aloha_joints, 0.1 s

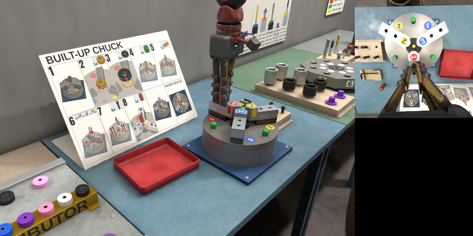R joints -26 14 32 94 0 40 12, 519 243 151, 0 0 -100, -25 97 0, 17. Torso joints 205. Camera -93 780 507, 75 -47 -47, -53 -85 1
[-0.461, 0.236, 0.566, 1.634, -0.002, 0.702, 0.212, 0.13, 0.205]

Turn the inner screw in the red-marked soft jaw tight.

[-0.457, 0.233, 0.567, 1.637, -0.001, 0.704, 0.618, 0.07, 0.205]
